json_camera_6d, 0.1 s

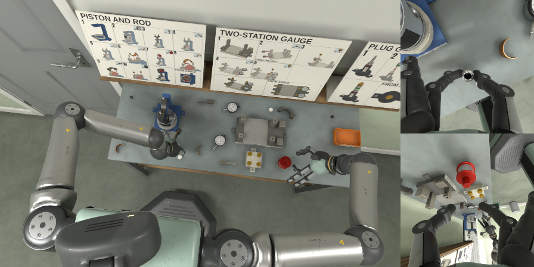R 415 114 1169, -54 0 84, -38 89 -25, 42, tips 0 -31 145, 23 102 129, 0 29 147, -23 103 129. L -110 60 1285, 20 -1 98, 80 58 -15, 14, tips 0 17 144, 23 -91 139, 0 -14 146, -23 -91 139. Base. Camera 1307, 0 -27 -96
{"right": {"position": [0.415, 0.114, 1.169], "rotation": [0.749, 0.453, 0.484, -0.380, 0.892, -0.246], "gripper": 0.042, "thumb": [0.000, -0.031, 0.145], "index": [0.023, 0.102, 0.129], "middle": [0.000, 0.029, 0.147], "ring": [-0.023, 0.103, 0.129]}, "left": {"position": [-0.110, 0.060, 1.285], "rotation": [0.569, -0.813, -0.126, 0.799, 0.582, -0.151], "gripper": 0.014, "thumb": [0.000, 0.017, 0.144], "index": [0.023, -0.091, 0.139], "middle": [0.000, -0.014, 0.146], "ring": [-0.023, -0.091, 0.139]}, "base": [0.000, 0.000, 0.000]}

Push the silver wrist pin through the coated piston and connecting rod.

{"right": {"position": [0.415, 0.114, 1.169], "rotation": [0.749, 0.452, 0.483, -0.380, 0.892, -0.246], "gripper": 0.042, "thumb": [0.000, -0.031, 0.144], "index": [0.023, 0.102, 0.129], "middle": [0.000, 0.029, 0.147], "ring": [-0.023, 0.102, 0.129]}, "left": {"position": [-0.110, 0.060, 1.285], "rotation": [0.569, -0.813, -0.126, 0.799, 0.583, -0.151], "gripper": 0.000, "thumb": [0.000, -0.007, 0.132], "index": [0.023, -0.089, 0.139], "middle": [0.000, 0.022, 0.124], "ring": [-0.023, -0.089, 0.139]}, "base": [0.000, 0.000, 0.000]}
